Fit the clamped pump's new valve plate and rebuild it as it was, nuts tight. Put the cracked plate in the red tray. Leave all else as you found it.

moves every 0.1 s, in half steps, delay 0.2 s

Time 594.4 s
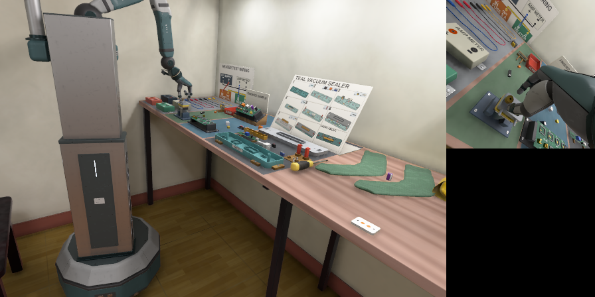C521 R444577655500600500584500555016t517524625i515567625m506543574e408438627

R492500562500488500500
R533502546i501494499
R556500497500508500500
R549498453500516500500i500499500
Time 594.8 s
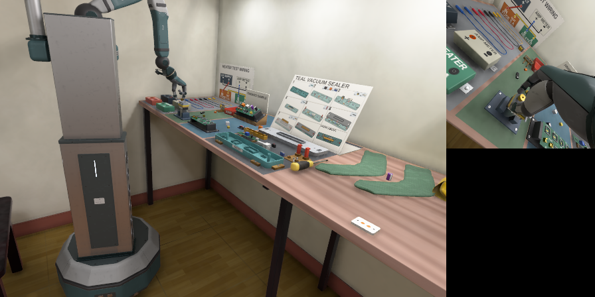C521 R437577660500600500579500561014t515527624i515569626m506543574e405438631

R507498440500514500500
R473498450t492508498
R466502470t498503499
hold
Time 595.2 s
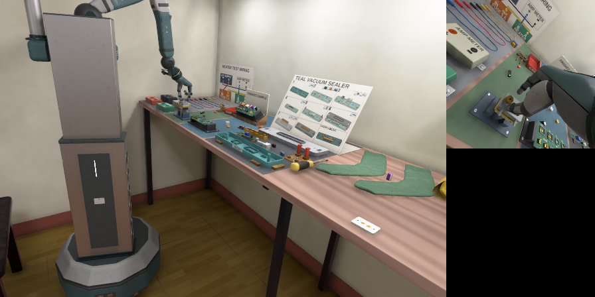C521 R443577653499600500584500554015t516525625i515567626m506543574e408438626

R498500498
R502500498500500500500
R498500504500498500500
R478500531500490500500
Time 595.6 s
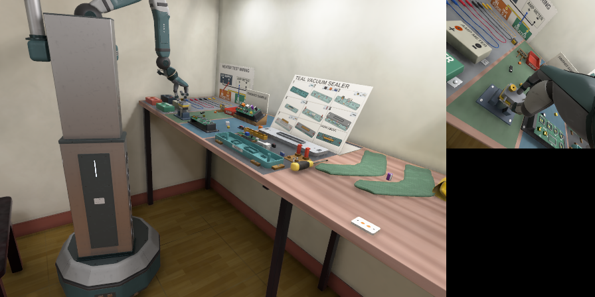C521 R440577651500600500584500554013t515527624i515567626m506543574e408437626

R467498558500484500500
R496498564500488500500
R531500548500496500500t500499500i501494499
R554500499500508500500
